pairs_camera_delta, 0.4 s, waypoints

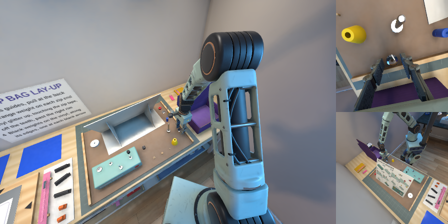R 86 118 792, -4 67 74, -49 -66 57, 46. Base. Camera 1525, 0 -66 -75

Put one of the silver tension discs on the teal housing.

position x=+0 y=+0 z=+0 grip=-27
